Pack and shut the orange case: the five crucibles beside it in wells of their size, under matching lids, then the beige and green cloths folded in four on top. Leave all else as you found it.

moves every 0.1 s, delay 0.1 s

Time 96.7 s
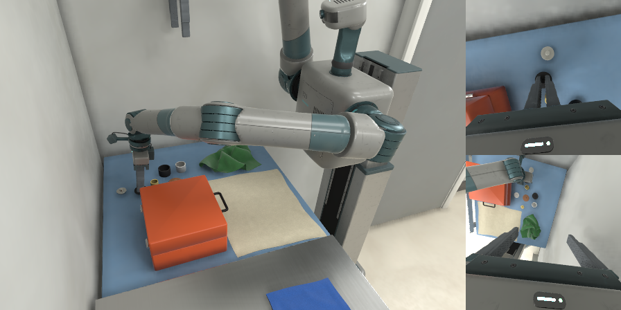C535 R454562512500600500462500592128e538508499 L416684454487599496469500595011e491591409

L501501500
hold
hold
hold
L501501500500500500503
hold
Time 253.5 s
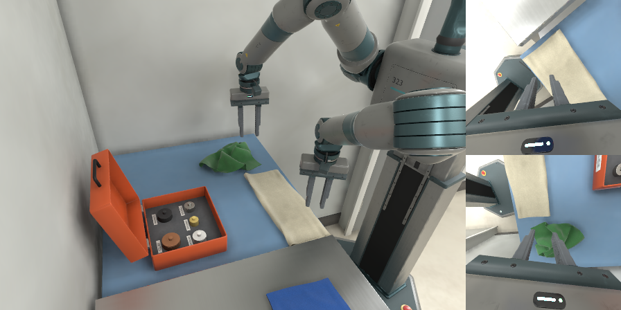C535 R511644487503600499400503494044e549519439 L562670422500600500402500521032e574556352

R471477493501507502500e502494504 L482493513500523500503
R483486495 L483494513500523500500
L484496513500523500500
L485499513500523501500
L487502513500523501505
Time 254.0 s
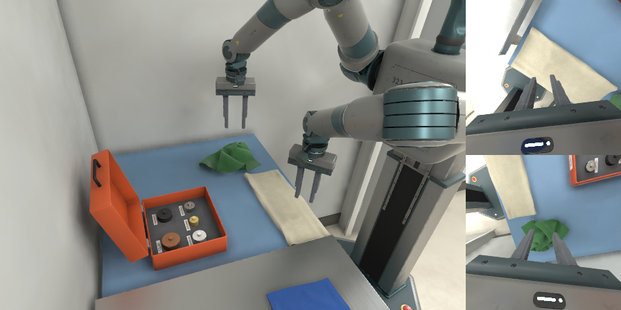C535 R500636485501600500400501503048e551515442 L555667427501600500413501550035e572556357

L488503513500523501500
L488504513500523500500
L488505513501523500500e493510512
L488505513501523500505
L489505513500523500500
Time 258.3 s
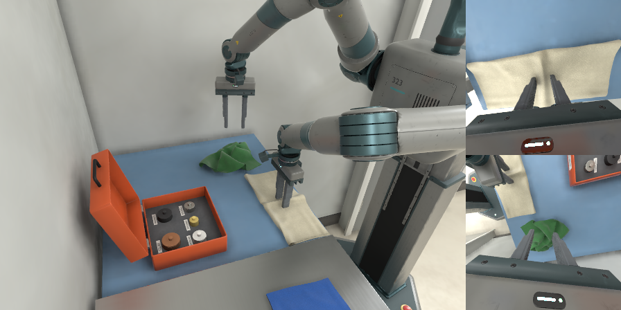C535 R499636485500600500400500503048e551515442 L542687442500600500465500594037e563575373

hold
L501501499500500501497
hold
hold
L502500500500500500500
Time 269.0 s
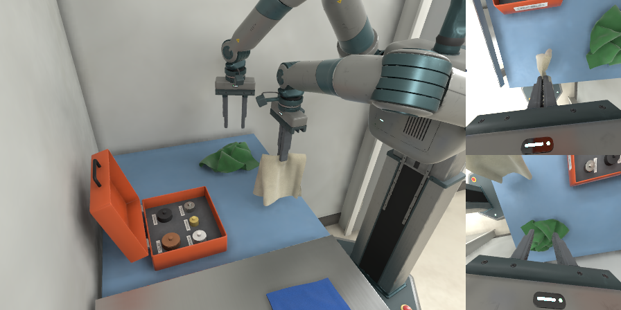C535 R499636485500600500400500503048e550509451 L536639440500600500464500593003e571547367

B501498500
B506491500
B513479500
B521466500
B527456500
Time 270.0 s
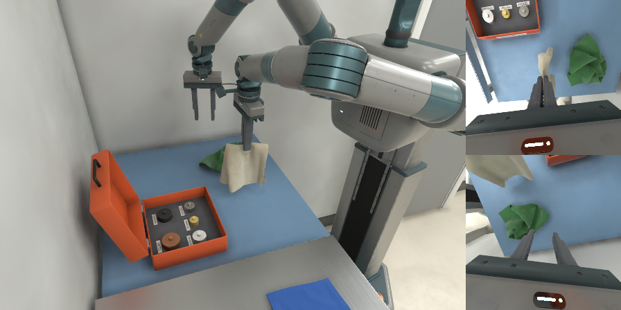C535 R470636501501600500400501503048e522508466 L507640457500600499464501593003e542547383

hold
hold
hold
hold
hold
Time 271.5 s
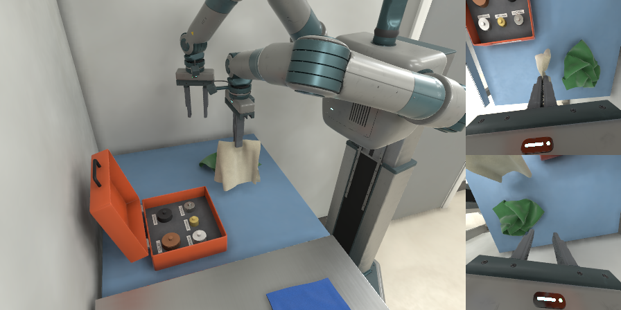C535 R465636504500600500400500503048e516509470 L502639460500600500464500593003e536547386

hold
hold
hold
hold
hold
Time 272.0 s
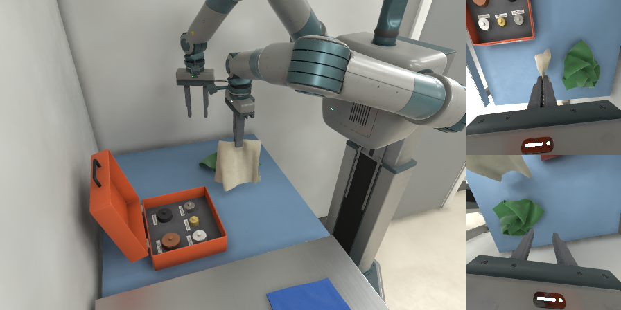C535 R465636504500600500400500503048e516508470 L502639460500600500464500593003e536547386

hold
hold
hold
hold
hold
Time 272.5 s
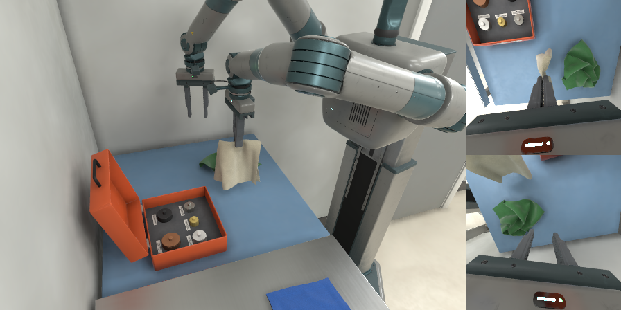C535 R465636504500600500400500503048e516508470 L502639460500600500464500593003e536547386

hold
hold
hold
hold
hold
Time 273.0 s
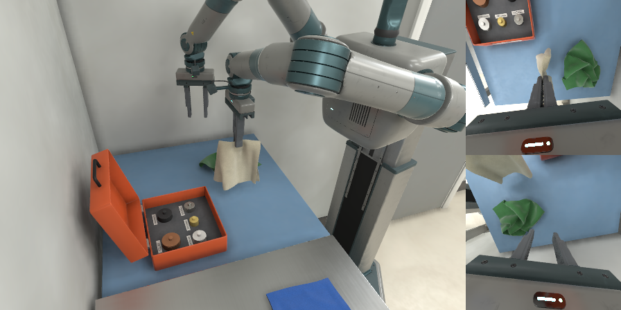C535 R465636504500600500400500503048e516508470 L502639460500600500464500593003e536547386

hold
hold
hold
hold
hold
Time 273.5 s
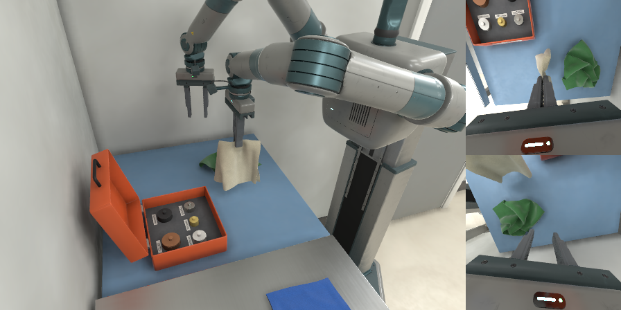C535 R465636504500600500400500503048e516508470 L502639460500600500464500593003e536547386

hold
hold
hold
hold
hold
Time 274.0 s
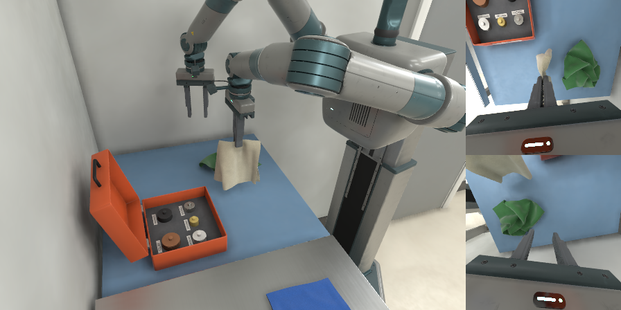C535 R465636504500600500400500503048e516508470 L502639460500600500464500593003e536547386

L496497499
L490494498
L479490497
L469487495
L461484494
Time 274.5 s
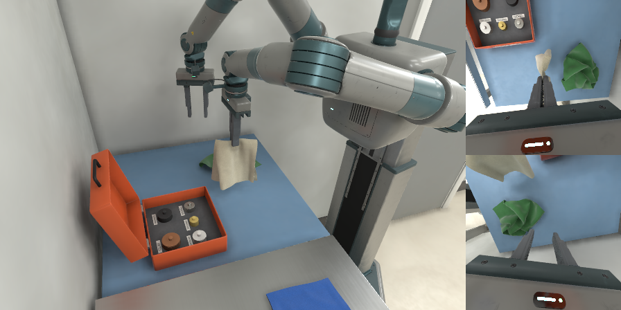C535 R465635504500600500400500503048e516508470 L498638459500600500465500593003e536547386

L455483492500501500500
L452485491
L451489489500501501500
L450493487
L450497485
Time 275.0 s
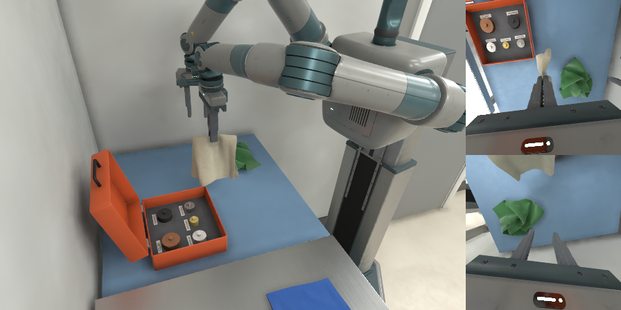C535 R465636504500600500400500503048e516508470 L480632456501600500465500594003e533550391

L450499484
L450500483
L452501482
L456501480500501501500
L465502476501501502500
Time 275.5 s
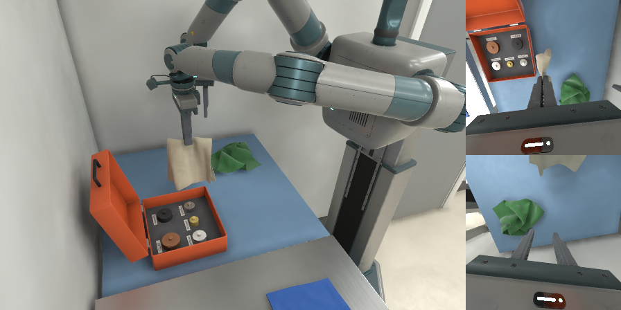C535 R465636504500600500400500503048e516508470 L460632450501600500466500594003e529558399

L475503472502501502500
L485504469504500503500
L493505466505500503500e503506475
L500505466506500503500
L505506467506500502500
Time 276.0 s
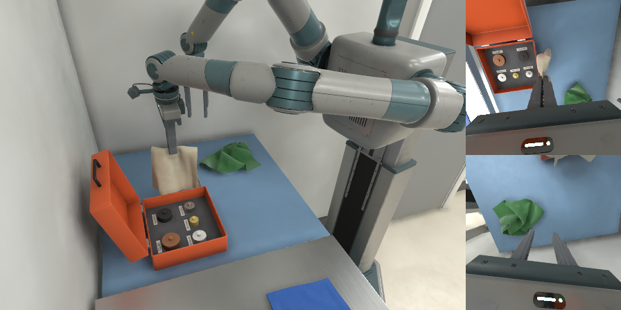C535 R465636504500600500400500503048e516508469 L451634439498600504466495594003e528563399

L509507469506500502500
L510508470507500502500
L511509471507500502500
L511510471508500502500
L512512472507500502500
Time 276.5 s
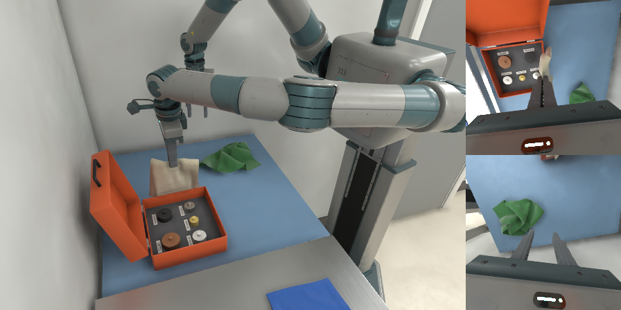C535 R465636504500600500400500503048e516508470 L454638428496599513467486593003e533564383

L511512472507500502500
L512514473507500502500
L511515474507500502500
L511516475507500502500
L509515477506500502500
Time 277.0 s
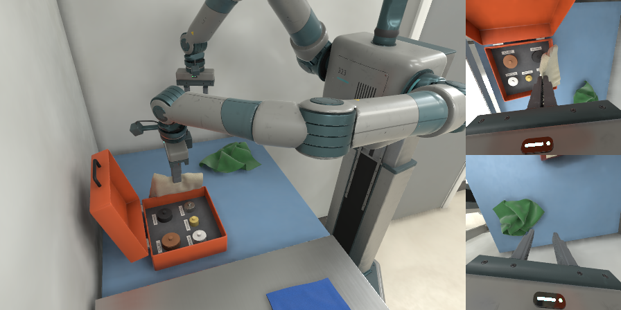C535 R465636504500600500400500503048e516508470 L457643417493597522467477592003e539569368

L508512482505500502500
L506508487504500502500
L505505492
hold
hold
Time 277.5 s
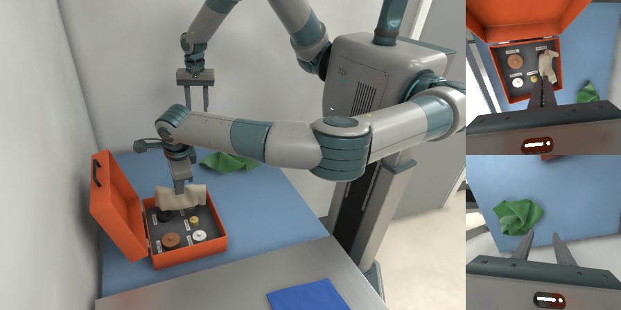C535 R465635504500600500400500503048e516508470 L459647411491596528468471590003e544574359

hold
hold
hold
hold
hold
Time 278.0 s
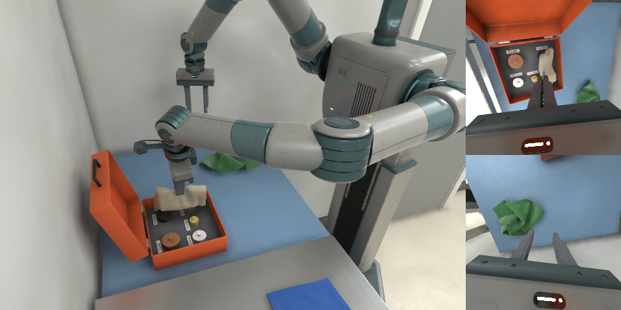C535 R465635504500600500400500503048e516508470 L460648411491596528468471590003e544574358

L502501498
L502504496501500501500
L504508491502500501500
L506512486504500501500
L507516482505500502500
L508519481505500502500
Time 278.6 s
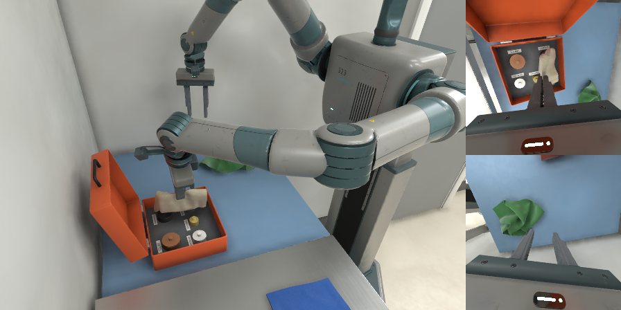C535 R465635504500600500400500503048e516508470 L460650408490595530468468589003e545576356

L508520481506500502500
L507520482506500502500
L507520483506500502500e511518487
L507519484505499502500e511516488
L506519485505500502500e510517490
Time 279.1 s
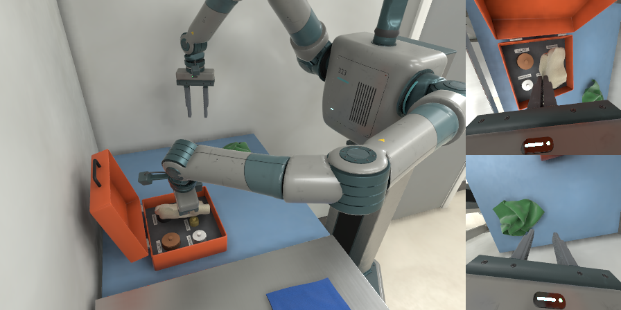C535 R465635504500600500400500503048e516508470 L463658401488592537469461587003e551583349

L506518486504500502500e509518491
L506518487504500502500e509520492
L506516488504500501500
L505515489
L504514491503500501500
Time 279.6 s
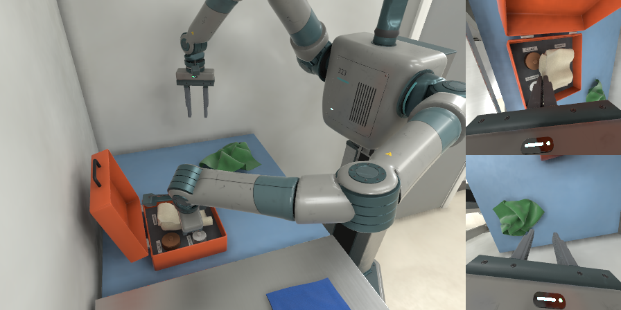C535 R465635504500600500400500503048e516508470 L465666395486590542470455584003e555589345

L504513492
L504511493
L503508495
L502505497501500501500
hold
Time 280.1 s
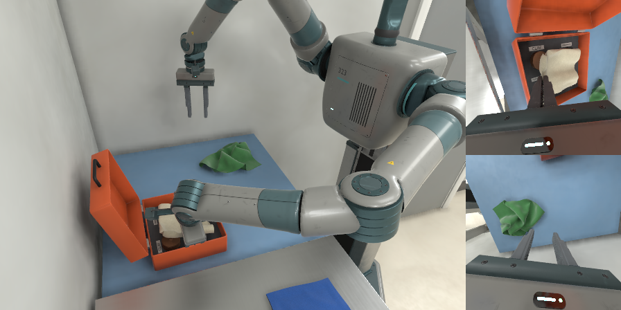C535 R465635504500600500400500503048e516508470 L466671392486589544470453583003e557594343

hold
hold
hold
L502500500500500500510
L502499500500500500504
L501499500500500500505
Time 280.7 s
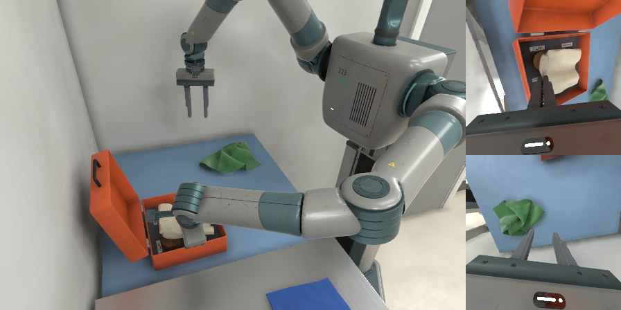C535 R465635504500600500400500503048e516508470 L466671392485588545470453583006e557595343

L501499501
hold
hold
hold
hold
L501499501500500500505
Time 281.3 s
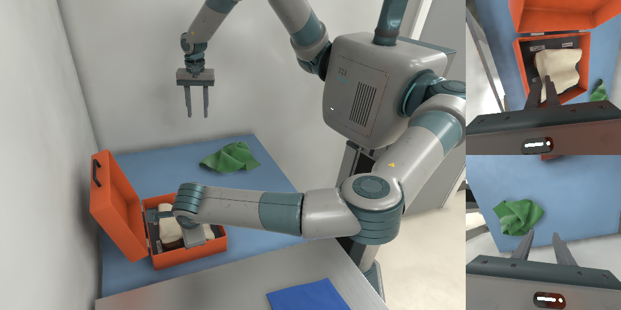C535 R465635504500600500400500503048e516508470 L466671392485588545470453583011e557595343

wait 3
L501498500
L501497499
L502494498
L503490496
L504485494
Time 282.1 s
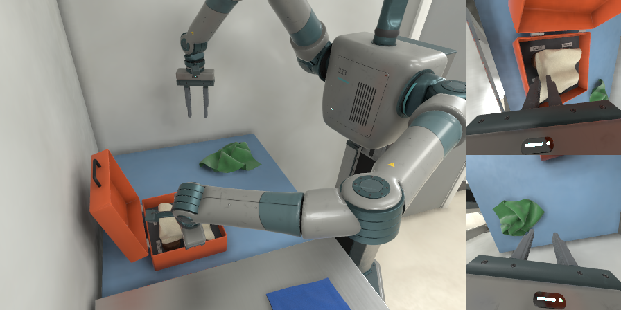C535 R465635504500600500400500503048e516508470 L466671392485588545470453583016e558594343

L505479492499499499500
L505475491498498498503
L506473492495497497500
L508472495493495495500
L508471499490493494500
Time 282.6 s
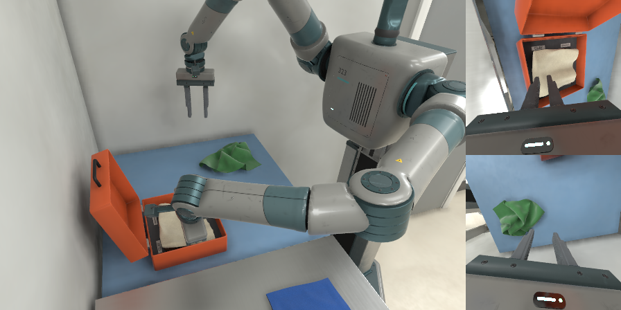C535 R465635504500600500400500503048e516508470 L467664389486589543468455583019e559590341

L509474501490493493503
L507479502491494494500
L505486501493496496500
hold
L502496501498499499500
